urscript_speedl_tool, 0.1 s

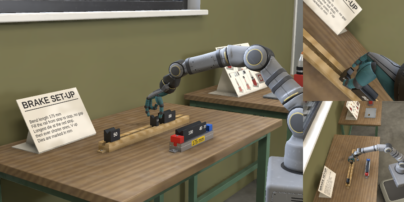R 9 424 1796, -1 100 -1, -80 0 60, 28, tips 12 11 104, 13 68 105, 5 36 63. Base. Camera 1358, 0 20 98, 100 0 0

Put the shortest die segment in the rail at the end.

speedl(in_tool([0.000, 0.000, 0.000, 0.00, 0.00, 0.00]), a=5)
rq_move(164)
set_thumb([0.000, 0.000, 0.000])
set_index([0.000, 0.000, 0.000])
set_middle([0.000, 0.000, 0.000])
set_base([0.000, 0.000, 0.00])
